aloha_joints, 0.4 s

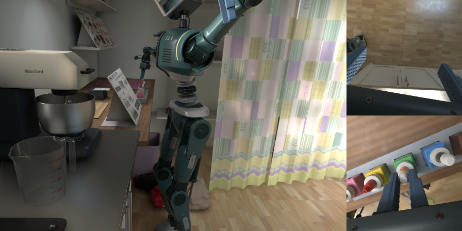R joints 100 142 -99 101 -95 77 -13, 81 -664 1017, 19 -9 -98, -45 -89 0, 15. L joints 27 141 -27 80 -64 116 -59, 143 607 1383, -29 13 -95, 42 91 0, 110. Torso joints 496. Base. Camera 533 1240 1321, -34 -89 -30, -94 34 5
[0.476, 2.458, -0.475, 1.402, -1.110, 2.020, -1.025, 1.00, 1.752, 2.471, -1.724, 1.761, -1.664, 1.352, -0.235, 0.14, 0.496, 0.000, 0.000, 0.000]

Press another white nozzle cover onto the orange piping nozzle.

[0.476, 2.458, -0.475, 1.403, -1.110, 2.020, -1.025, 1.00, 1.749, 2.475, -1.719, 1.767, -1.661, 1.354, -0.234, 0.06, 0.496, 0.000, 0.000, 0.000]
